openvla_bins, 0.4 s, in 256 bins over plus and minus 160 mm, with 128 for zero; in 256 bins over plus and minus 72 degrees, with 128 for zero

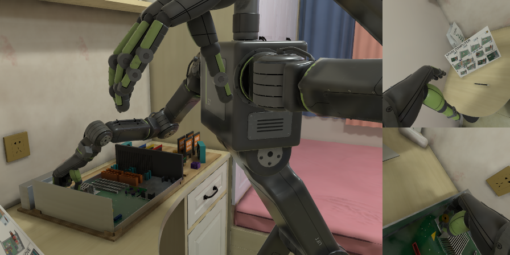R -384 215 1041, 0 97 24, -99 3 -10, 10, tips 15 29 124, 15 63 126, 7 45 63, -10 43 56, -22 42 51. L -18 -36 375, 0 96 26, 97 -7 23, 96, tips 15 12 123, 21 -106 124, 4 -106 125, -13 -107 122, -28 -104 102. Base. Camera 531, -1 -97 -25

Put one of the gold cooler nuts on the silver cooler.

128 130 128 128 128 128 0 128 128 128 128 128 128 128 128 128 128 128 128 128 128 128 128 128 128 128 128 128 255 128 128 128 128 128 128 128 128 128 128 128 128 128 128 128 128 128 128
